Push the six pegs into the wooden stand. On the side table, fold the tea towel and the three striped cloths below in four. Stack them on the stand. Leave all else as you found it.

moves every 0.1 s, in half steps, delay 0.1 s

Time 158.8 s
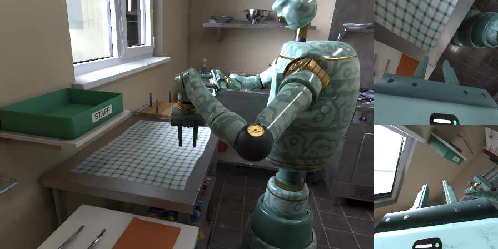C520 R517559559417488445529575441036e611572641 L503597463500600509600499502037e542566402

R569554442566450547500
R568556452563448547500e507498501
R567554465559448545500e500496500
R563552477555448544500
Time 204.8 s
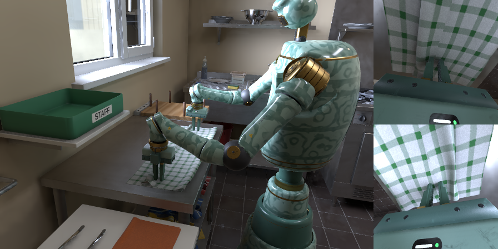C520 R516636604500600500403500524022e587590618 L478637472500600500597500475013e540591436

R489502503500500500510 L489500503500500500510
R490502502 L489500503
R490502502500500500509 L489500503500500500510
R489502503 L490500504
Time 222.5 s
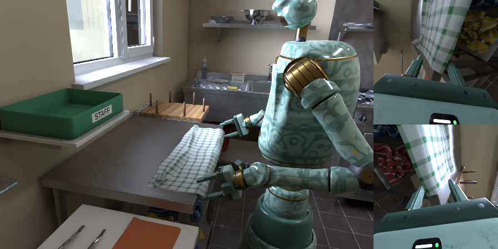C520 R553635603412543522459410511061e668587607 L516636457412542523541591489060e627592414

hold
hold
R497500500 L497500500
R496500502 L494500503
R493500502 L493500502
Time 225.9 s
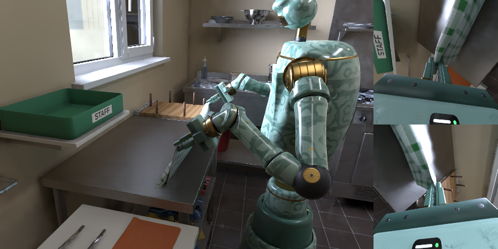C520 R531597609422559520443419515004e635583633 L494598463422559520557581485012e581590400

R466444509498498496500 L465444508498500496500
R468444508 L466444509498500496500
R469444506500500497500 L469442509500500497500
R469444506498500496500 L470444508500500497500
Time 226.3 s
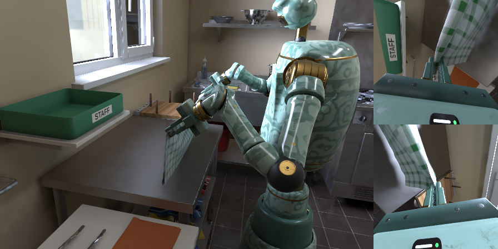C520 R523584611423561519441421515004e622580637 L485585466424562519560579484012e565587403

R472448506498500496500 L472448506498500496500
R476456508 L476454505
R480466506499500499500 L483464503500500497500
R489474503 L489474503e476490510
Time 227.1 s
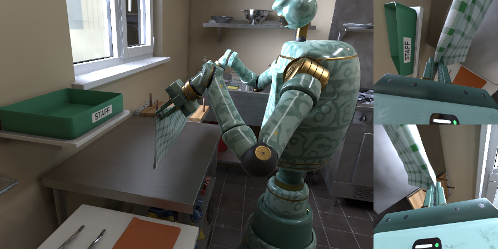C520 R515571613425564518438423516004e606575639 L478572467426564519562577484012e549579407

hold
hold
hold
hold
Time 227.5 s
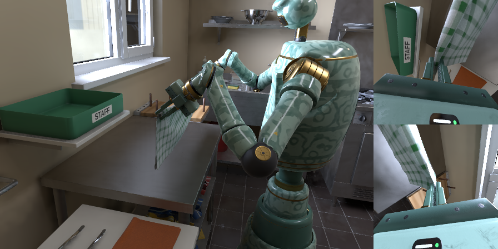C520 R515571613426564519438423516004e606575639 L478572467426564519562577484012e549580407

hold
hold
hold
hold
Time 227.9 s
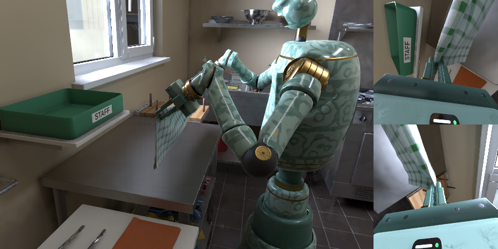C520 R515571613426564519438423516004e606575639 L478572467426564519562577484012e549580407

hold
hold
hold
hold
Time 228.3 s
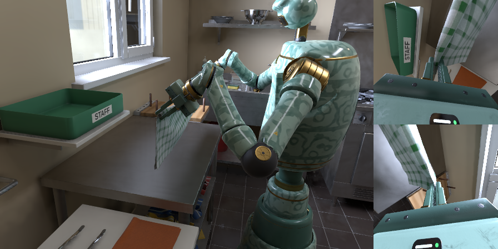C520 R515571613426564519438423516004e606575639 L478572467426564519562577484012e549580407

hold
hold
R493498504 L492500503
R480500509 L480500509
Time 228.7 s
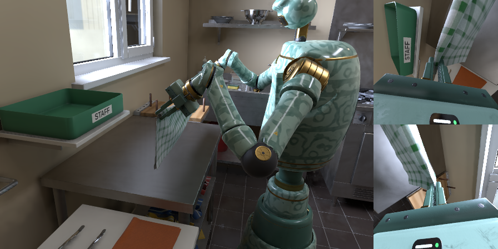C520 R515571613426564519438423516004e606575639 L478572467426564519562577484012e549580407

R469502512 L471502513
R464504515 L464504515
R462506516 L461504515
R461506515 L461506515
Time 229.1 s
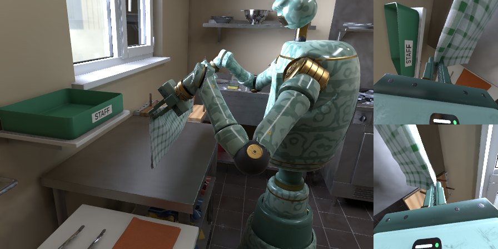C520 R508572616426564519437424516004e602576637 L471573470426564519562576484012e545580411

R461508515e474514484 L462508514
R461510512 L462512514
R462512511 L462512511
R463514509 L462512511
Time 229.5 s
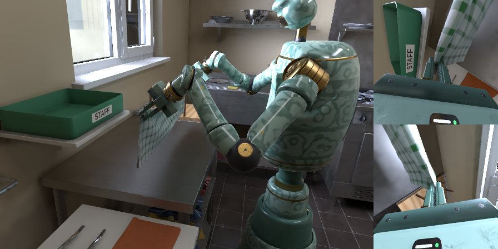C520 R500574619426564518437424516004e596578634 L463575473426565519562576484012e541581417

R463516509 L463516509501500501500
R466520509 L466522509
R470526508 L469526506
R476532505 L476530505
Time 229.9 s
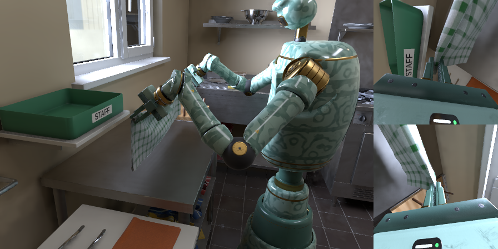C520 R491579621426564519437424516004e592579631 L454580476426564519562577484012e538582421

R494534500 L493534502
R513536498 L511536497e523520497
R524536495 L522536494
R527534495 L528534494
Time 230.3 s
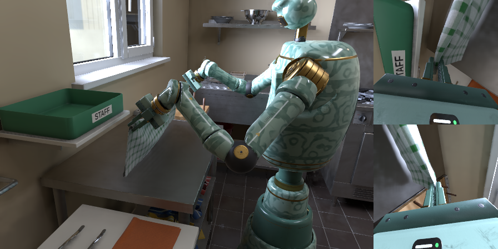C520 R491587621426564519438423516004e593582630 L453587476426564519562577484012e541585422

R527532492 L527534492
R527534492 L527534492
R530532492499500501500 L528532494
R531530494 L530530492
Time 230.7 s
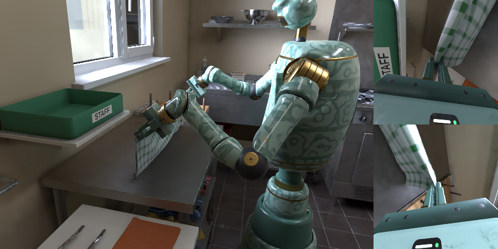C520 R496594620425564519438423516004e601585630 L459595474426564519562577484012e547589419

R531530494 L530530492501500501500
R531530494 L531530494
R532530492501500501500e538514495 L532530492
R532528492 L532528492499500501500
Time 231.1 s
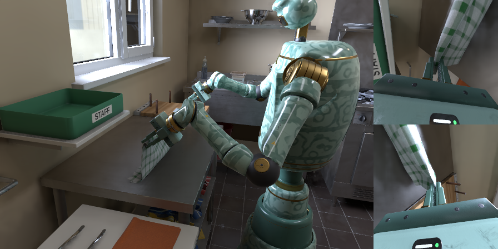C520 R503601618425563518439423516004e609587631 L466602473425563520561577485012e554591415

R532526492 L532528492
R532528492 L532528492501500501500
R532528492 L531528491
R534528491501500501500 L532526489
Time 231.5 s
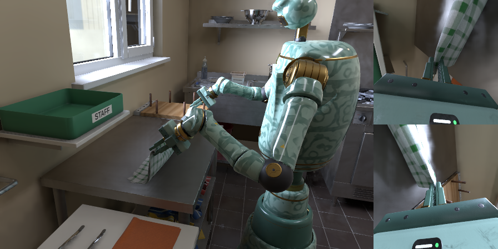C520 R509606617424563519439422515004e617588630 L472607471425563520561578484012e562592411

R534526491500500503500 L534526491
R532526492 L534528494500500503500
R532526492 L532528492e542510493
R532528492501500501500 L532528492e542508493
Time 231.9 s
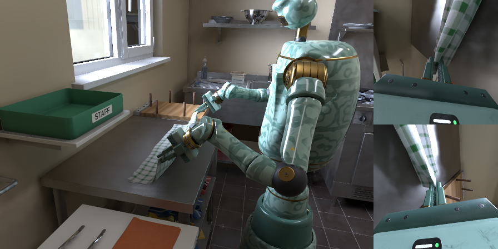C520 R516612615424562519440421515004e625589630 L479613469424562520560579485012e570593407

R532528492 L532528492501498501500e539502491
R534528491500500503500 L532528492e538500489
R534528491 L532526492500500503500e538500489
R532526492500502503500 L532526492e539500491
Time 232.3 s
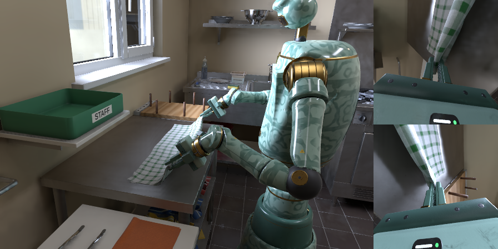C520 R524619613422560519442420515004e633589628 L487620467423561520559580485012e578594405

R532526492 L531526491500500503500
R532526492501500501500 L531526491
R534526491501500501500 L534528491500500503500
R532526492500500503500 L532526492
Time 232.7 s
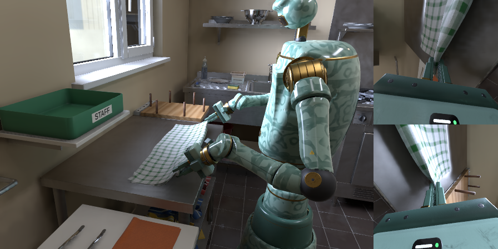C520 R531625611422559520443419515004e641589626 L494626465422559520557581485012e587593403

R531524494 L530524492501500501500
R527520495501500501500 L527520492501500501500
R521514495501500501500 L521516495
R514510497 L514512497
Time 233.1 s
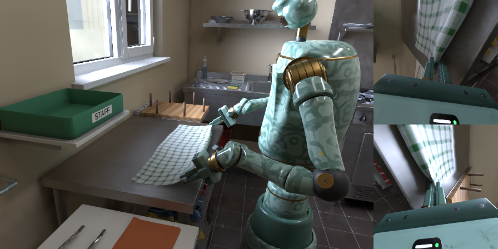C520 R537630609421558520444418514004e648589623 L500631464421558521556582485012e594593402

R507506498 L507506498501498501500
hold
L501500499500500500500
hold
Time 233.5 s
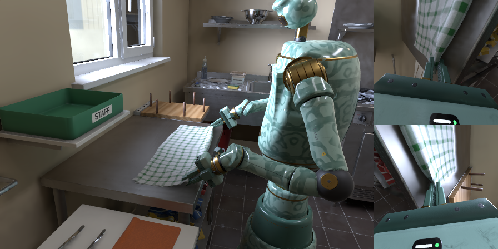C520 R539631609421557520444418514004e650589622 L502632464421557520556582486012e597593403

hold
hold
R500496500500500500519 L499494501500500500511
R500492500500500500532 L499490501500500500524
R507490498 L506490497
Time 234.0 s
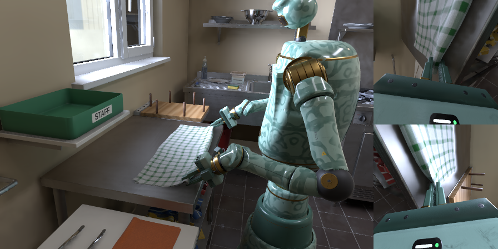C520 R539631609421557520444418514012e650589622 L502632464421557521556582486023e597593403

R515492495 L515494495
R521496495 L521496495
R521498495 L521498495
R521500495 L521500495
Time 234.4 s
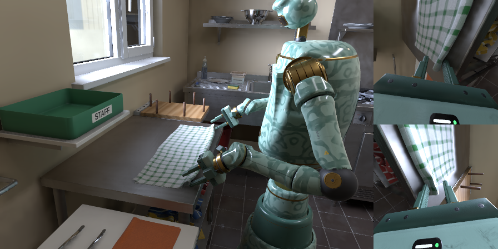C520 R541629608421558520444418514036e652587622 L504630463421557521556582486036e599591401

R521500495 L522500494
R521498495 L522500494
R521500495 L521500495
R522500494 L521498495
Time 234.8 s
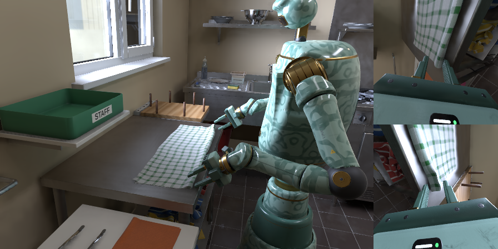C520 R546629607421557520444418514036e656585622 L509630462421557521556582486036e603589400

R522498494500500500503 L522498494500500500503
R521498495 L522498494
R521498495 L521498495
R518498495 L518498495
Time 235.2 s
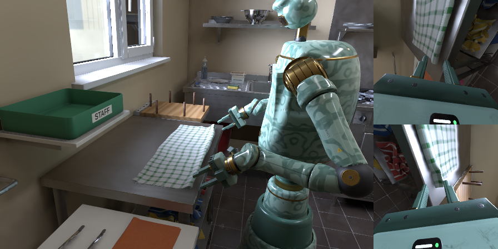C520 R551629606421557520444418514039e661583621 L514630460421557521556582486039e608587399

R515498495 L515498495
R514498497 L513498498
R510498498 L510500498
hold
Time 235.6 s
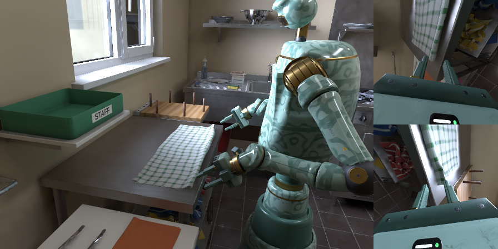C520 R554629605421558520444418514039e664581620 L517630459421557521556582486039e612585399

R501500499
hold
hold
R483492503497502494506 L487490505498500493505
R465482505495502485513 L473482510495500485513
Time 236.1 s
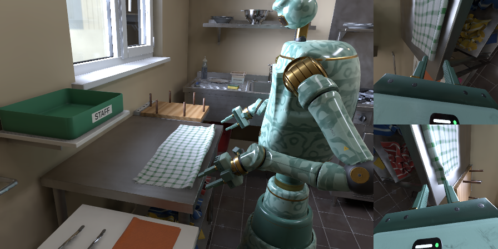C520 R555629605421557520444418514039e665581619 L518630459421557521556582486039e612585399

R448476505491502475500 L459476516491502475500
R441474504489502468508 L452472524489504468508
R446474498489502465500 L454474528488504466500
R456478491488502466504 L457478528487506468504
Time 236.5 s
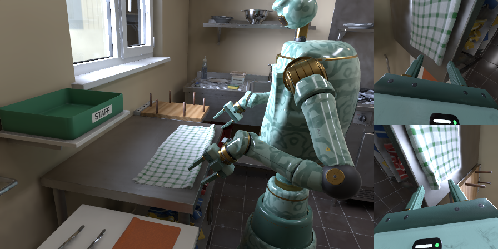C520 R545624606432571518432429520060e648585627 L510625463432571518568571481060e593588398

R469484484485510475500 L458482532485514475500
R477490478483520483504 L461488538485524483504
R480492472483528489500 L464492543484528488500
R479492467484528490504 L466492547484528490504e428512550
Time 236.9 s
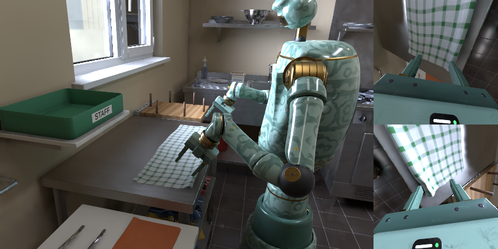C520 R537621603448584514422446533068e629592626 L500621470448584515577554467068e571592406

R479494461483528489500 L469492553484528490500e432512557
R479496455483530489504 L470492557484530490504
R479496452484530490500 L472494561484530490500
R480496448484528490504 L474496561484530490504
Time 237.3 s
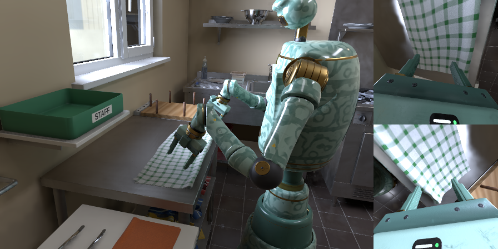C520 R532619595457589513429458556076e615601616 L493620482458589514571543444076e556594418

R483496445483528489500 L477494564483528492500
R485496444483530489504 L479494566483528492504
R485496444483530489500e448508450 L480496564484528490500
R487498444484528490500e451496473 L483498561484530490500
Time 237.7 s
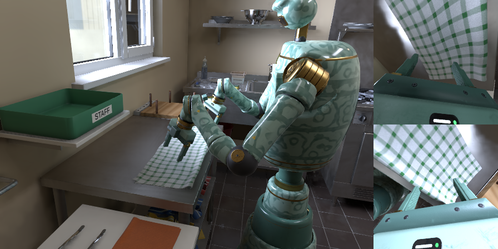C520 R528619583467594510441471575084e603606602 L488620496467594510559529425084e542592433

R489500445487530493500e456488491 L483500561487532493500
R490502446489532495500e458484498 L483500561490532496500
R489502448490534496500e459482500 L484502560491532497500
R490504446489534497500e460482498 L486504561493532499500
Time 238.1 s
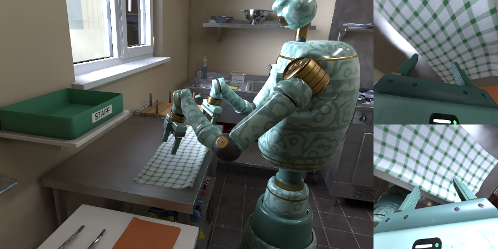C520 R525619571474596507458482589084e593604599 L484620509475596507541517410084e534588447

R492508445489534497500e460480501 L489506561493534499500
R490510444490534496500e458476501 L490510562493534499500
R489512442491534497500e456474497 L489512564493534499500
R490514441490534499500e459476494 L490514565493532499500
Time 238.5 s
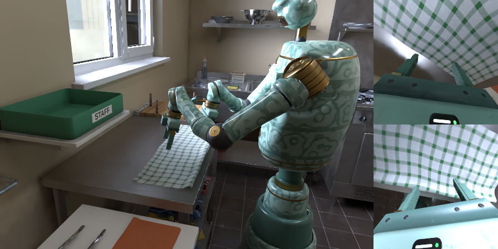C520 R523621559478597507482489598084e583599599 L481622523479597506517510402084e530584460

R493514441489532497500e462478491 L493516565493532499500
R493514441489532497500e468486478 L494516564494532500500
R493516444490530499500 L496516560494530500500
R495514451493526499500 L497514550494526500500
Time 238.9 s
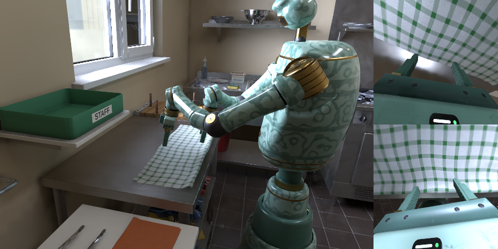C520 R520624546481598506508496600084e575594595 L479625537482598505492504400084e529579474

R498510462493520499500 L498512540497520500500
R499506472494514500500 L499508530499514501500
R500504483497508500500 L500504517500508500500
hold
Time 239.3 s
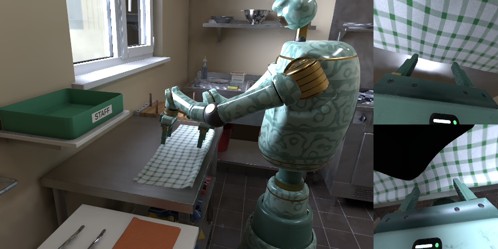C520 R519627538483598504523500597084e573595588 L479628546483598504476500403084e529574484

hold
hold
R501516501 L500516500
R501534501 L500534500
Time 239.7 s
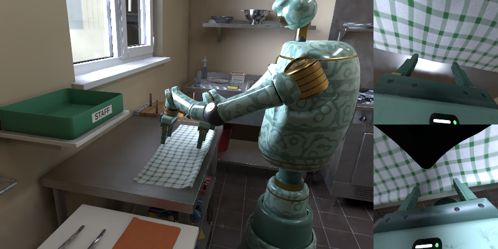C520 R519627537483598504525500597084e573595588 L479628547483599504475500403084e530573485

R500540500 L501540499
R500536500 L501536499
R501522499 L500522500
hold
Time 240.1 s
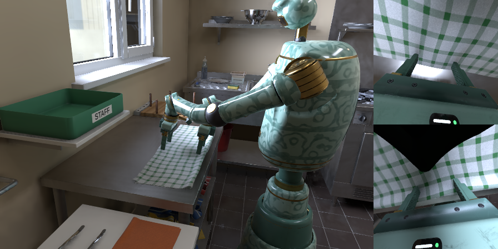C520 R519634537483598504525500597084e575597587 L479635547484599504475500403084e531575486

hold
hold
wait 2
R500502500 L501504501
R501504499500500500490 L501504501500500500490
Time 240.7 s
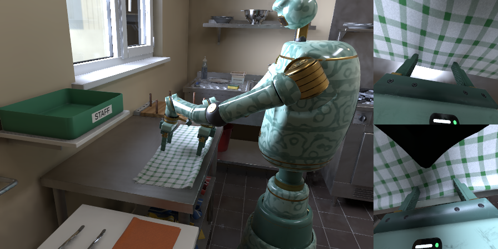C520 R519636537483598504525500597084e575598587 L479637547483598504475500403084e531575487

L501506501
R500504500 L500506500
hold
hold
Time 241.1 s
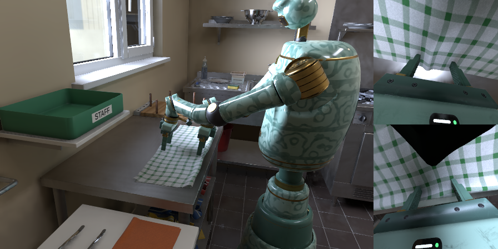C520 R519636537483598505525500597074e575598587 L479637547483598504475500403074e531574487

R500504500497500500490 L500506500500500500490
hold
hold
R500504500500500500500
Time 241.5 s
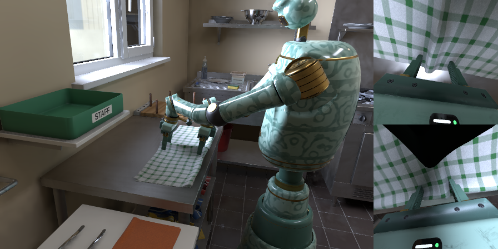C520 R519636537483598504525500597064e576598587 L479637547483598504475500403064e531574487

R500504500500500500490 L500506497500500500490
hold
hold
hold
R500504500499500499490 L500506500500500500490
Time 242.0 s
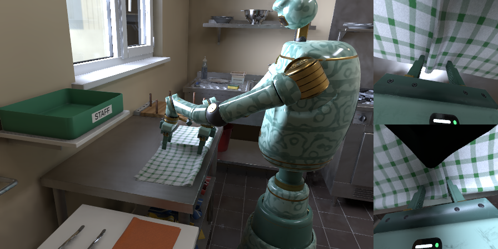C520 R519636537483598504525500597054e576598587 L479637547483598504475500403054e531575487

hold
hold
hold
R500504500500500500490 L500506497500500500490
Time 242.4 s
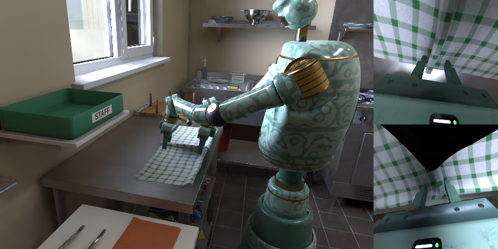C520 R519636537483599504525500597044e575598587 L479637547483598504475500403044e531575487

hold
hold
hold
R500504500500500500490 L500506497500500500490
hold
